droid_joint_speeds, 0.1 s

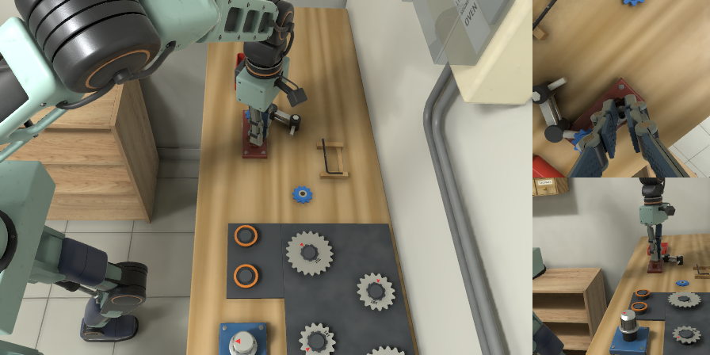R joints -5 48 43 92 -38 56 -90, 477 305 68, 0 0 -100, -48 -88 0, 13. Torso joints 344. Base. Camera 440 -264 769, 6 55 -84, 100 -2 6

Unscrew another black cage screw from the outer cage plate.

[0.03, 0.03, 0.06, 0.02, -0.07, 0.01, 0.21, 0.84, 0.003, 0.000, 0.000, 0.00]
